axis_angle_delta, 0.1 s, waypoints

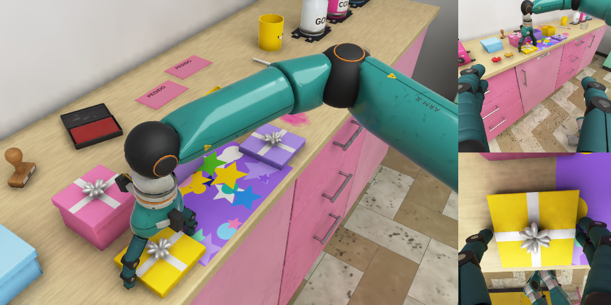R 531 -446 20, 8 -8 -99, -71 -71 0, 118, tips 0 -68 146, 12 67 147, -12 67 147. L 427 103 223, 9 -96 -26, -99 -7 -7, 126, tips 0 75 145, 12 -74 147, -12 -74 147. Camera 482 -20 584, -12 -75 -65, -99 16 0

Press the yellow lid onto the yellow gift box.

right position: 0.0 0.0 0.0; gripper: 9.6; thumb: 0.0 1.1 0.0; index: 0.0 -1.0 0.0; middle: 0.0 -1.0 0.0
left position: 0.0 0.0 0.0
